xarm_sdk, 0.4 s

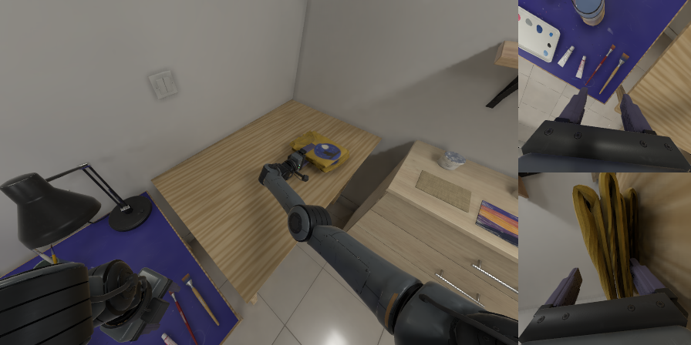R 646 -573 76, 18 -98 -4, -1 4 -100, 86. L 354 137 190, 0 0 -100, 63 -78 0, 60. Base. Head -30 50. Camera 227 -39 677, 56 -32 -77, -50 -87 0
right.set_servo_cartesian([646.2, -573.0, 76.2, -92.1, 0.1, -169.6])
right.set_gripper_position(779)
left.set_servo_cartesian([353.8, 136.9, 189.9, -179.9, -0.1, 38.9])
left.set_gripper_position(542)
base.move(0.0, 0.0, 0.0)
head.move(-30.0, 49.9)

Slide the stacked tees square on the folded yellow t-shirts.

right.set_servo_cartesian([640.8, -544.5, 76.8, -92.1, 0.1, -169.6])
left.set_servo_cartesian([354.1, 136.9, 190.1, -179.9, -0.1, 38.9])
